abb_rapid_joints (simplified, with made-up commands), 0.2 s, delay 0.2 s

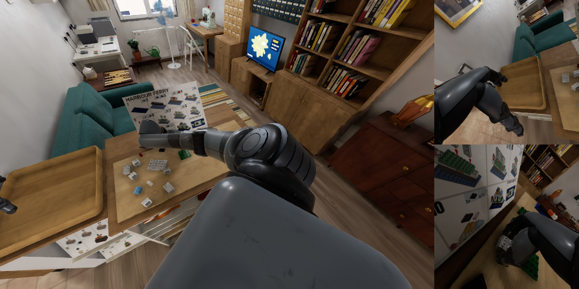R joints 43 29 -44 44 26 -94 132, 603 -409 30, 0 1 -100, -39 -92 -1, 47, tips 17 15 124, 26 78 125, 6 78 125, -13 40 67. L joints 48 39 -34 115 35 -100 55, 597 107 362, 0 0 -100, -100 0 0, 96, tips 17 13 122, 29 -106 123, 6 -107 125, -18 -107 121. Torso joints 807. Base. Head -58 51. Camera 91 -65 707, 34 -53 -78, -85 -53 0
T_ROB_R: MoveAbsJ [42.6,28.9,-44.5,44.4,26.0,-94.5,132.0], v10, fine, tool0;
T_ROB_R: g_MoveTo 46.6;
T_ROB_R: Set_thumb [16.7,15.2,123.7];
T_ROB_R: Set_index [26.4,78.4,125.0];
T_ROB_R: Set_middle [5.6,78.2,124.8];
T_ROB_R: Set_ring [-13.1,40.2,66.7];
T_ROB_L: MoveAbsJ [47.7,39.1,-34.5,115.2,35.0,-99.6,55.2], v10, fine, tool0;
T_ROB_L: g_MoveTo 96.0;
T_ROB_L: Set_thumb [16.9,12.6,122.0];
T_ROB_L: Set_index [29.1,-106.0,123.5];
T_ROB_L: Set_middle [5.6,-106.9,124.6];
T_ROB_L: Set_ring [-18.0,-107.0,121.0];
Set_torso [807.3];
Set_base [0.0,0.0,0.0];
Set_head [-57.7,50.9];

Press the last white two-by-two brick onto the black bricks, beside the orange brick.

T_ROB_R: MoveAbsJ [42.5,28.9,-44.5,44.5,25.9,-94.4,132.2], v10, fine, tool0;
T_ROB_R: g_MoveTo 37.0;
T_ROB_R: Set_thumb [16.7,20.3,123.7];
T_ROB_R: Set_index [25.4,73.2,125.0];
T_ROB_R: Set_middle [5.6,73.0,124.8];
T_ROB_R: Set_ring [-13.2,40.3,66.2];
